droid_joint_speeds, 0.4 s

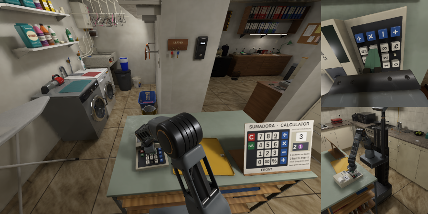R joints -29 31 107 -17 49 -53, 451 170 61, 1 -24 -97, -100 -6 0, 0. Torso joints 497. Base. Camera 26 159 703, 82 -7 -57, -9 -100 0

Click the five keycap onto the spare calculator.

[0.15, -0.17, 0.07, 0.11, 0.13, 0.19, 0.76, 0.000, 0.000, 0.000, 0.000]
